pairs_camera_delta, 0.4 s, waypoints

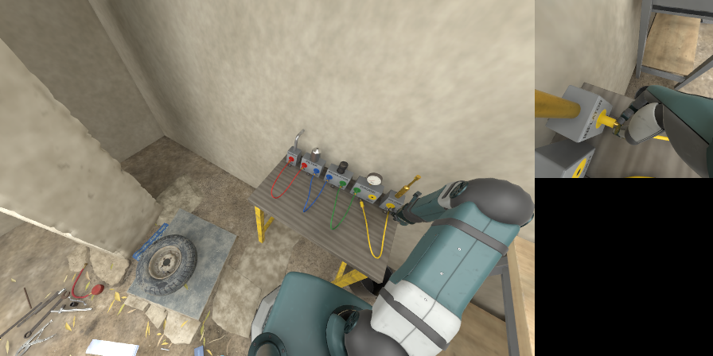R 607 167 884, -12 -16 98, 66 72 20, 0, tips 16 37 123, 17 55 126, 6 45 64. Base. Camera 856, 0 -61 -79

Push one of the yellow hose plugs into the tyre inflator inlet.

position x=-11 y=+15 z=-41 rotation rx=-0.2 ry=+0.0 rz=+0.1 grip=+17 thumb thumb_x=-2 thumb_y=-12 thumb_z=+1 index index_x=-2 index_y=+13 index_z=+0 middle middle_x=+0 middle_y=-2 middle_z=+9 | base forward=+0 left=+0 turn_left=+0.0
